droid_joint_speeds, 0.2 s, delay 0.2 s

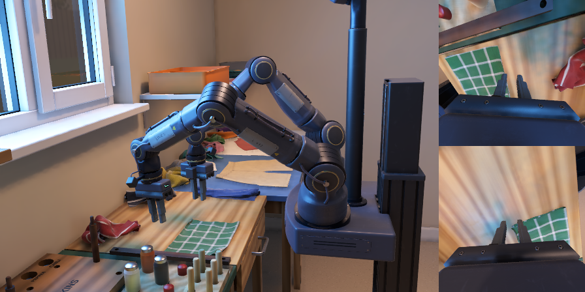R joints -37 53 -20 87 -2 51 -46, 484 -14 839, -3 0 -100, -94 33 3, 24. L joints 10 50 19 76 -36 69 -87, 547 207 844, -11 0 -99, 94 -32 -10, 21. Torso joints 467. Base. Camera 41 1355 1353, 25 -94 -23, -97 -25 -4

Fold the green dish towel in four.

[-0.30, -0.13, -0.21, 0.41, 0.11, -0.32, 0.65, 0.78, -0.11, 0.04, 0.09, 0.07, -0.13, -0.03, -0.32, 0.78, 0.000, 0.000, 0.000, 0.00]
